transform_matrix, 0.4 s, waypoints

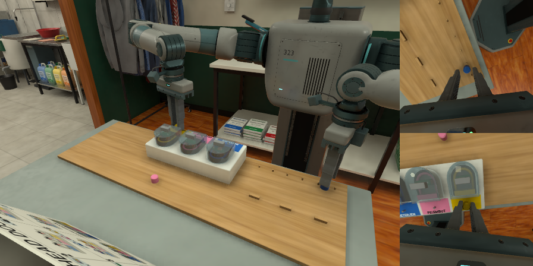R 442 -307 942, 0 0 -100, -14 -99 0, 21. L 388 171 902, 0 0 -100, -99 14 0, 36. Camera 971 186 1327, -69 -52 -50, -59 81 -3
right matrix: 0.990 -0.141 -0.001 0.442 -0.141 -0.990 0.001 -0.307 -0.001 -0.001 -1.000 0.942; gripper: 0.021
left matrix: -0.144 -0.990 0.003 0.388 -0.990 0.144 -0.001 0.171 0.000 -0.003 -1.000 0.902; gripper: 0.036

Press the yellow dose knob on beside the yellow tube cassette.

right matrix: 0.990 -0.141 0.000 0.442 -0.141 -0.990 0.001 -0.307 0.000 -0.001 -1.000 0.931; gripper: 0.012
left matrix: -0.144 -0.990 0.003 0.388 -0.990 0.144 -0.001 0.171 0.001 -0.003 -1.000 0.902
